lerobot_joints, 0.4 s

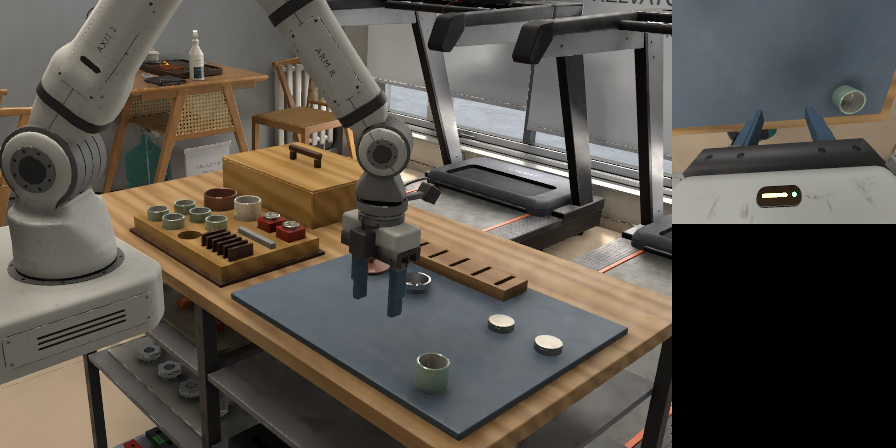R joints 52 29 116 1 35 -51, 351 -367 98, 0 1 -100, -3 -100 -1, 60. Torso joints 505. Base. Camera -321 -987 554, 64 68 -35, 73 -68 2
{"j1.pos": 51.8, "j2.pos": 29.5, "j3.pos": 116.0, "j4.pos": 0.8, "j5.pos": 35.0, "j6.pos": -50.7, "grip.pos": 55, "t1.pos": 504.5, "forward.pos": 0.0, "left.pos": 0.0, "turn_left.pos": 0.0}

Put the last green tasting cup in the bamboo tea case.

{"j1.pos": 58.6, "j2.pos": 37.7, "j3.pos": 101.7, "j4.pos": 0.3, "j5.pos": 40.9, "j6.pos": -56.9, "grip.pos": 55, "t1.pos": 504.5, "forward.pos": 0.0, "left.pos": 0.0, "turn_left.pos": 0.0}
